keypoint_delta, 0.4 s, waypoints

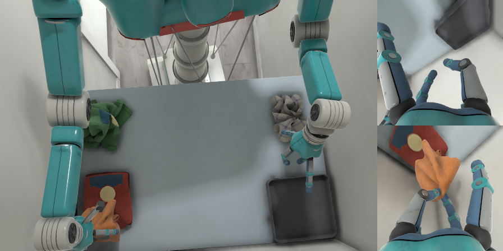R -276 873 -187, 1 98 -21, 7 -21 -98, 0, tips 0 -5 123, 76 0 122, 0 8 125, -75 0 122. L 303 883 12, -11 86 -50, 98 18 9, 22, tips 0 17 123, 96 0 109, 0 -18 123, -96 0 109. Base. Camera 1932, 0 99 13, 100 0 0

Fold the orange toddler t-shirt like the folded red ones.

R500500500t500532470i500500500m500456447r500500500 L500500500i499500501m500500500r500500500
